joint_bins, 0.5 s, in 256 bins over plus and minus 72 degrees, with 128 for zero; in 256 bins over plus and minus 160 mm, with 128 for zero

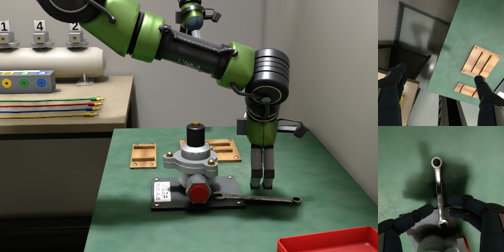R joints -2 19 52 41 -70 84, 557 -141 40, 0 -3 -100, -11 -99 3, 24, tips 0 -21 129, 12 20 130, -12 21 131. L joints 26 2 100 41 -106 89, 457 324 192, 0 0 -100, 26 -97 0, 126, tips 0 75 145, 12 -73 147, -12 -74 147. Torso joints 815. Base. Camera 366 -1021 457, 6 95 -32, 100 -6 0

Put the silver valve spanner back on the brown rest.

128 129 124 129 130 126 50 128 126 129 128 130 129 128 129 129 128 128 128 128 128 128 255 128 128 128 128 128 128 128 128 128 128 128 128 128
